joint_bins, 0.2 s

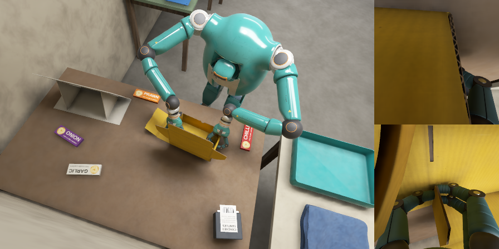R joints 78 45 -79 97 63 -56 -26, 512 -56 7, 27 26 -93, -21 95 21, 0, tips 0 -10 129, 12 6 130, -12 4 131. L joints 72 54 -86 126 26 -85 17, 445 167 22, 58 11 -81, -16 99 1, 10, tips 0 16 128, 12 -12 129, -12 -11 128. Torso joints 463. Base. Camera 948 247 1146, -42 -22 -88, -56 83 5

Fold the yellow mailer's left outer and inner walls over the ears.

128 128 128 128 128 128 128 1 128 128 128 128 128 128 128 128 128 128 131 129 131 127 130 127 25 128 133 129 128 124 129 128 125 129 128 128 128 128
